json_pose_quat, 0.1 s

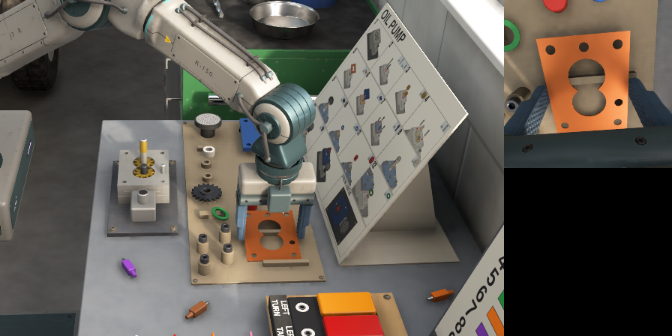R 609 -319 19, 0 12 -99, 100 0 0, 84. Base. Camera 431 -1311 766, 12 84 -53, 99 -11 5
{"arm": {"position": [0.609, -0.319, 0.019], "rotation": [0.042, -0.706, -0.705, -0.045], "gripper": 0.084}, "base": [0.000, 0.000, 0.000]}

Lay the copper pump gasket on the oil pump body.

{"arm": {"position": [0.609, -0.319, 0.023], "rotation": [0.044, -0.706, -0.705, -0.044], "gripper": 0.073}}
